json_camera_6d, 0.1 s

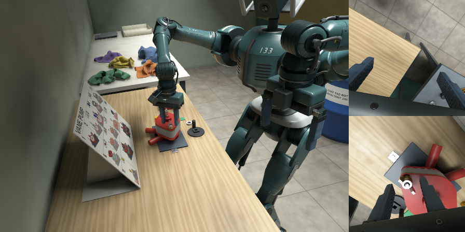R -17 20 995, 7 86 50, -92 -14 36, 44. L 257 36 577, 8 87 49, 50 39 -77, 110. Base. Camera 624, -8 -87 -49
{"right": {"position": [-0.017, 0.020, 0.995], "rotation": [-0.382, 0.488, -0.785, -0.921, -0.135, 0.365], "gripper": 0.044}, "left": {"position": [0.257, 0.036, 0.577], "rotation": [0.861, -0.307, 0.405, 0.503, 0.394, -0.769], "gripper": 0.110}, "base": [0.000, 0.000, 0.000]}

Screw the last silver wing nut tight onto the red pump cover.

{"right": {"position": [-0.022, -0.023, 0.985], "rotation": [-0.301, 0.498, -0.814, -0.951, -0.093, 0.295], "gripper": 0.032}, "left": {"position": [0.257, 0.036, 0.577], "rotation": [0.861, -0.307, 0.406, 0.503, 0.394, -0.769], "gripper": 0.110}, "base": [0.000, 0.000, 0.000]}
